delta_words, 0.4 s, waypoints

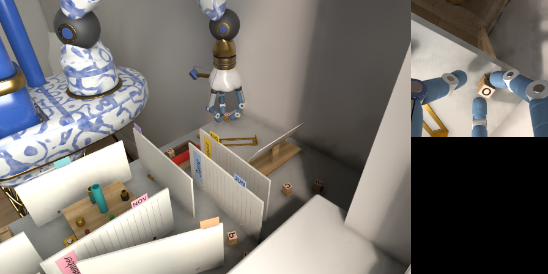R 37 444 723, 0 100 0, 77 0 64, 31, tips 0 -25 147, 19 11 147, -20 12 146. Base. Camera 470, -3 59 81, 100 5 0

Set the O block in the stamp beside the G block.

R right 0 tipright 1 close 4t500500500i497499501m503499501 B500500500
